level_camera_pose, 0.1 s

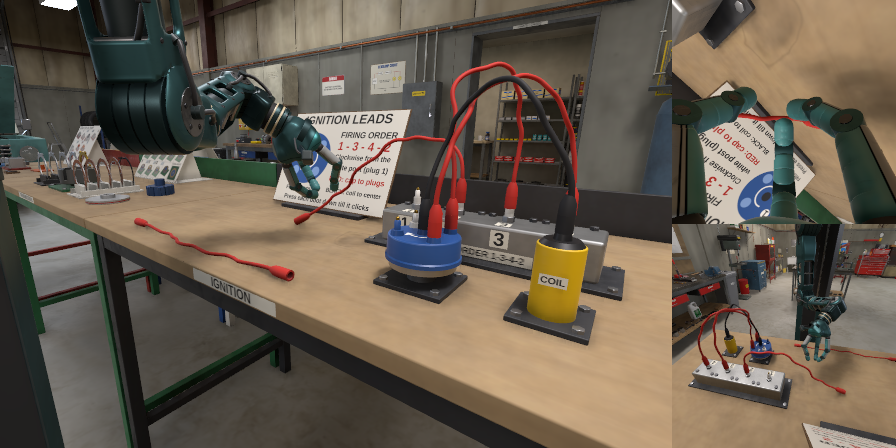R -41 119 756, 33 84 42, -93 23 28, 24, tips 0 -36 152, 10 6 153, -11 6 152. Base. Camera 234, 0 25 97, 100 0 0
R490530439533584542407523528024t500500500i500500500m500500500 B500500500

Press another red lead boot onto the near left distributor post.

R481531454521588543402522502024t500501500
